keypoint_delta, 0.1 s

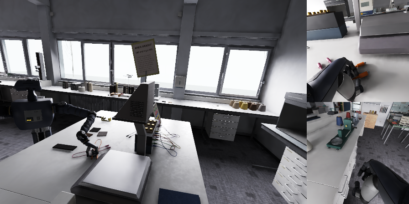R -1248 540 682, 48 88 -6, -31 11 -95, 7, tips 18 31 106, 18 63 108, 7 43 74, -10 40 66, -21 39 59. L -466 765 936, 11 88 -45, -97 0 -23, 2, tips 18 -33 106, 19 -58 108, 6 -43 74, -10 -40 66, -22 -39 59. Base. Camera 761, 2 25 97, 100 -7 0

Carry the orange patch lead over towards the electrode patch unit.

R500500500502499504499500496t500500500i500500500m500500500r500500500l500500500 L500500500504500502495500500t500497500i500505500m500500500r500500501l500500500 B500500500
